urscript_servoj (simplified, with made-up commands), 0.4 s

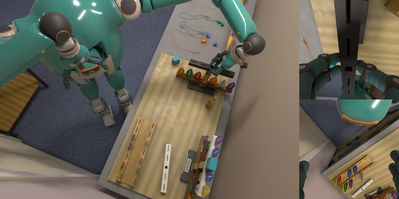R joints 123 45 -60 118 124 -97 4, 263 -16 380, 0 0 -100, -19 98 0, 126, tips 0 -75 146, 12 74 147, -12 74 147. L joints 59 99 -54 84 -64 99 -44, 349 516 197, -28 -23 -93, 69 -72 -3, 18, tips 0 17 144, 12 -18 146, -12 -17 146. Torso joints 469. Base. Camera 664 57 985, -34 15 -93, 41 91 -1
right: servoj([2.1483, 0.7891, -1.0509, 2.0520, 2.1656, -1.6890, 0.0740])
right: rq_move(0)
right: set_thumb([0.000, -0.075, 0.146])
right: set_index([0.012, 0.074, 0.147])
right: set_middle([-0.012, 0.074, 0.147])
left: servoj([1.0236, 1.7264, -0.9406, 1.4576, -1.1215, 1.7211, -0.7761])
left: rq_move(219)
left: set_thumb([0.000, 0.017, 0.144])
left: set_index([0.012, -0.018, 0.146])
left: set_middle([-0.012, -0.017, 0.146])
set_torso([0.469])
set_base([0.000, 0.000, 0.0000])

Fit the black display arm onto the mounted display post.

right: servoj([2.1499, 0.7880, -1.0508, 2.0501, 2.1658, -1.6901, 0.0740])
left: servoj([1.0048, 1.7175, -0.9485, 1.4600, -1.1272, 1.6931, -0.7814])
left: rq_move(249)
left: set_thumb([0.000, -0.011, 0.129])
left: set_index([0.012, 0.005, 0.136])
left: set_middle([-0.012, 0.010, 0.133])
